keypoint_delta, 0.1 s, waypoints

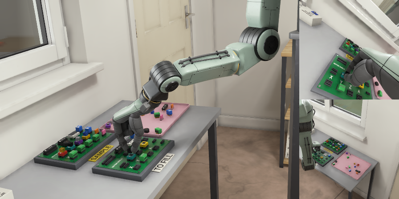R -104 509 1076, -3 100 1, -86 -4 51, 0, tips 20 42 148, 22 69 150, 8 54 76, -13 51 67. Camera 576, -3 32 95, 100 9 0

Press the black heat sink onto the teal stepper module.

R502504500504500497496499502t501509497i501491497m500499500r500500500
